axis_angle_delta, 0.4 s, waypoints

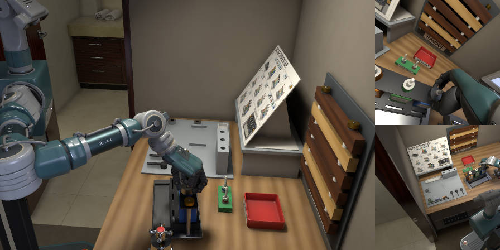R 533 -391 147, 0 1 -100, 94 -34 0, 28, tips 13 24 124, 24 67 125, 6 67 124, -10 41 57, -21 41 52. Base. Camera 375 -1134 750, 18 86 -47, 98 -19 2

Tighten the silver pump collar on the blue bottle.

position: 0.1 0.2 0.0; rotation: -0.03 0.00 -1.00 8.1; gripper: 1.3; thumb: 0.6 2.4 -0.7; index: -0.2 -1.4 -0.4; middle: 0.0 -0.9 -0.3; ring: 0.0 0.2 -0.1; little: 0.0 0.0 0.0
base: 0.0 0.0 0.0
